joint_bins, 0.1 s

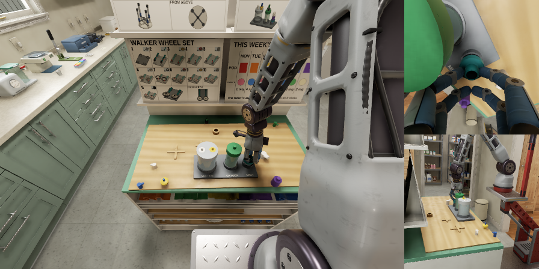R joints 0 36 128 -26 25 54, 590 -43 90, -11 -18 -98, 87 -50 -1, 24, tips 18 -20 146, 18 20 146, -18 7 142, -18 -9 143. Torso joints 546. Base. Head 0 47. Camera 206 190 657, 68 0 -73, 0 -100 0

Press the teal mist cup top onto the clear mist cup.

128 127 129 128 128 128 86 128 125 128 128 132 128 128 135 130 128 122 129 128 128 128 128 128 128
